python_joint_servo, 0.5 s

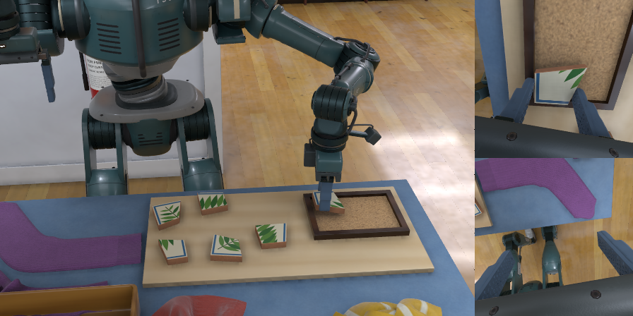R joints 118 56 -91 116 -65 103 -117, 366 -226 270, 0 0 -100, 0 -100 0, 110. L joints 52 56 -48 98 70 -101 108, 464 336 47, 0 0 -100, 97 -25 0, 51. Torso joints 377. Base. Camera 1341 16 738, -83 14 -55, 17 99 -1
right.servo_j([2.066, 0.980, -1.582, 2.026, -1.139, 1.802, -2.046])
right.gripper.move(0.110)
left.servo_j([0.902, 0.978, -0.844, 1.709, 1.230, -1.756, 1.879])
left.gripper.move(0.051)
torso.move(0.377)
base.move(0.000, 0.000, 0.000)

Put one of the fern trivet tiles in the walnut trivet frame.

left.servo_j([0.882, 0.978, -0.849, 1.717, 1.220, -1.737, 1.887])
left.gripper.move(0.039)
